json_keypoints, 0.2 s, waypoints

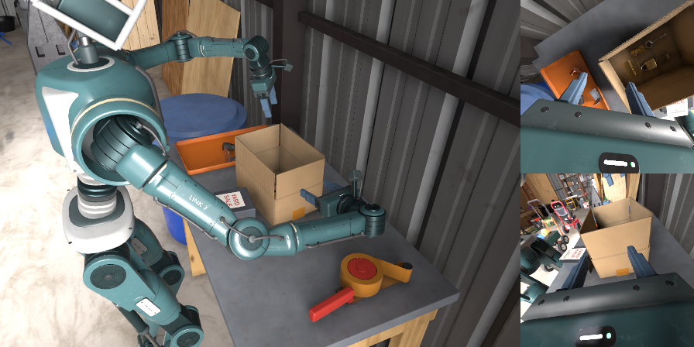R 515 -216 972, -13 97 -19, 99 13 -1, 70. L 543 147 1059, 25 2 -97, -61 -77 -17, 70. Base. Camera 41 -947 1609, 32 76 -56, 92 -39 -1
{"right": {"points": [530.3, -333.2, 994.9, 470.6, -222.1, 972.0, 559.7, -210.8, 971.2]}, "left": {"points": [513.3, 144.9, 1175.4, 516.1, 112.2, 1051.5, 570.8, 181.8, 1066.9]}, "base": [0.0, 0.0, 0.000]}

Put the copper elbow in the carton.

{"right": {"points": [530.4, -333.0, 994.6, 470.6, -222.0, 971.8, 559.7, -210.6, 970.9]}, "left": {"points": [519.3, 208.0, 1166.1, 529.2, 168.9, 1044.5, 564.2, 251.1, 1054.1]}, "base": [0.1, -0.1, 0.000]}
